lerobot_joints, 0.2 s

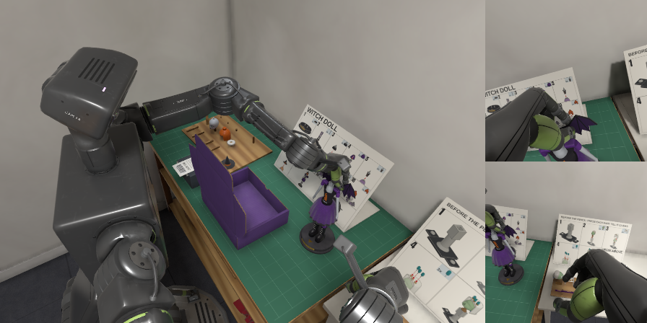R joints 50 83 -33 107 99 -62 31, 463 -343 344, 1 48 -87, 100 0 1, 17, tips 15 24 124, 16 69 126, 6 43 75, -10 40 66, -21 39 60. L joints 98 5 -101 77 51 -76 114, 624 -50 275, 26 -23 -94, -87 -48 -13, 0, tips 16 -41 124, 19 -52 126, 6 -45 63, -10 -43 56, -22 -42 51. Torso joints 458. Base. Camera 142 -552 954, 24 70 -68, 94 -33 -1
{"right_j1.pos": 50.2, "right_j2.pos": 83.3, "right_j3.pos": -33.0, "right_j4.pos": 107.3, "right_j5.pos": 99.2, "right_j6.pos": -62.2, "right_j7.pos": 31.0, "right_grip.pos": 18, "right_thumb_x.pos": 15.0, "right_thumb_y.pos": 24.0, "right_thumb_z.pos": 124.5, "right_index_x.pos": 15.5, "right_index_y.pos": 68.7, "right_index_z.pos": 125.6, "right_middle_x.pos": 6.5, "right_middle_y.pos": 43.4, "right_middle_z.pos": 74.8, "right_ring_x.pos": -10.0, "right_ring_y.pos": 40.2, "right_ring_z.pos": 66.5, "right_little_x.pos": -20.9, "right_little_y.pos": 38.6, "right_little_z.pos": 59.6, "left_j1.pos": 97.9, "left_j2.pos": 5.1, "left_j3.pos": -100.6, "left_j4.pos": 76.8, "left_j5.pos": 51.5, "left_j6.pos": -76.0, "left_j7.pos": 114.1, "left_grip.pos": 0, "left_thumb_x.pos": 15.8, "left_thumb_y.pos": -41.0, "left_thumb_z.pos": 123.7, "left_index_x.pos": 18.9, "left_index_y.pos": -52.4, "left_index_z.pos": 125.9, "left_middle_x.pos": 6.4, "left_middle_y.pos": -45.1, "left_middle_z.pos": 62.5, "left_ring_x.pos": -10.5, "left_ring_y.pos": -43.1, "left_ring_z.pos": 55.8, "left_little_x.pos": -22.0, "left_little_y.pos": -41.8, "left_little_z.pos": 51.1, "t1.pos": 458.2, "forward.pos": 0.0, "left.pos": 0.0, "turn_left.pos": 0.0}

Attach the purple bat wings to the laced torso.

{"right_j1.pos": 50.1, "right_j2.pos": 83.3, "right_j3.pos": -33.1, "right_j4.pos": 107.3, "right_j5.pos": 99.2, "right_j6.pos": -62.1, "right_j7.pos": 31.0, "right_grip.pos": 17, "right_thumb_x.pos": 15.4, "right_thumb_y.pos": 24.6, "right_thumb_z.pos": 124.8, "right_index_x.pos": 15.4, "right_index_y.pos": 68.9, "right_index_z.pos": 125.6, "right_middle_x.pos": 6.4, "right_middle_y.pos": 43.3, "right_middle_z.pos": 75.0, "right_ring_x.pos": -10.0, "right_ring_y.pos": 40.3, "right_ring_z.pos": 66.8, "right_little_x.pos": -20.6, "right_little_y.pos": 38.6, "right_little_z.pos": 59.5, "left_j1.pos": 98.0, "left_j2.pos": 5.1, "left_j3.pos": -100.5, "left_j4.pos": 76.8, "left_j5.pos": 51.4, "left_j6.pos": -76.0, "left_j7.pos": 114.1, "left_grip.pos": 0, "left_thumb_x.pos": 16.9, "left_thumb_y.pos": -55.2, "left_thumb_z.pos": 118.3, "left_index_x.pos": 19.6, "left_index_y.pos": -34.3, "left_index_z.pos": 117.8, "left_middle_x.pos": 6.5, "left_middle_y.pos": -45.2, "left_middle_z.pos": 62.4, "left_ring_x.pos": -10.7, "left_ring_y.pos": -43.4, "left_ring_z.pos": 55.6, "left_little_x.pos": -21.4, "left_little_y.pos": -41.1, "left_little_z.pos": 51.4, "t1.pos": 458.3, "forward.pos": 0.0, "left.pos": 0.2, "turn_left.pos": 0.0}
